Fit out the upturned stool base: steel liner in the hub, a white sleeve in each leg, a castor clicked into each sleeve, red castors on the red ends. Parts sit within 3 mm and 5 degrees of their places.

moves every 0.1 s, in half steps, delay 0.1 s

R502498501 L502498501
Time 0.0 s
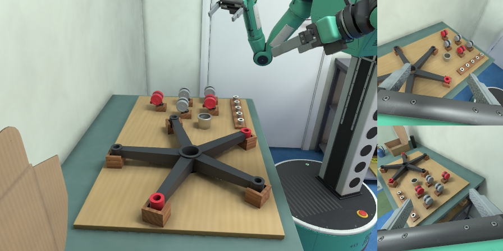C529 R533551583442545432422493562110e601608645 L556546421439554558573511567110e671562391

B505498497
B517494490
B531490483
R489506505 B539487478
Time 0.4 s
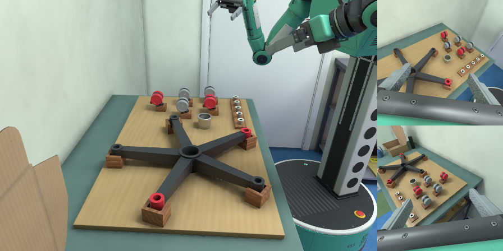C529 R530550585441545433423493563110e599608646 L550546423440553559574511566110e666562391

B538487478
B529490483
B515495492
hold
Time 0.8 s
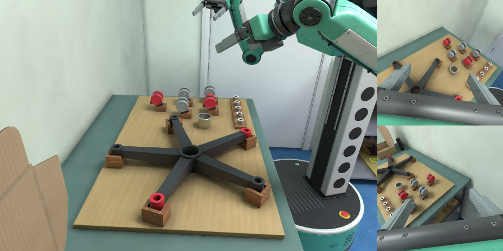C529 R515552594438545436426494567110e589608650 L526547431444554562578510562110e641562392

hold
hold
hold
hold
